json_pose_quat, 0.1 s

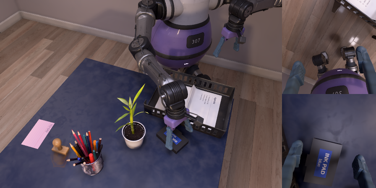R 711 -418 65, 26 9 -96, 32 -95 0, 98. L 439 -32 158, 0 0 -100, 0 -100 0, 100. Camera 1072 -725 807, -62 26 -74, 39 92 0
{"right": {"position": [0.711, -0.418, 0.065], "rotation": [0.023, -0.977, -0.160, -0.136], "gripper": 0.098}, "left": {"position": [0.439, -0.032, 0.158], "rotation": [0.000, 1.000, 0.000, 0.001], "gripper": 0.100}}

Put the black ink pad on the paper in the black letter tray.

{"right": {"position": [0.712, -0.416, 0.053], "rotation": [0.022, -0.978, -0.159, -0.136]}}
